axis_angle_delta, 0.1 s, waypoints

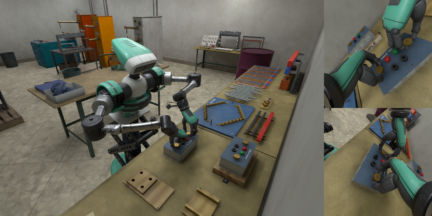R 519 -138 83, 0 -1 -100, 5 100 -1, 27, tips 16 27 124, 24 69 125, 6 69 125, -9 40 58, -22 40 53. L 513 0 85, 0 -1 -100, -98 21 0, 31, tips 15 -24 124, 24 -71 126, 6 -70 125, -9 -39 63, -22 -40 57. Base. Camera 936 -762 721, -56 68 -48, 78 63 -1

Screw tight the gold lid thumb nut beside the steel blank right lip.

right position: 0.1 0.2 -0.1; rotation: 0.02 0.01 1.00 32.8; gripper: 2.6; thumb: 0.0 0.1 0.0; index: 0.0 0.0 0.0; middle: 0.0 0.0 0.0; ring: 0.0 0.1 -0.1; little: 0.1 0.1 -0.1
left position: 0.3 -0.2 -0.1; rotation: 0.00 0.00 1.00 33.3; gripper: 3.2; thumb: 0.1 -0.1 0.0; index: 0.0 0.0 0.0; middle: 0.0 0.0 0.0; ring: 0.0 0.0 0.2; little: 0.0 0.0 0.1
base: 0.0 0.0 0.0
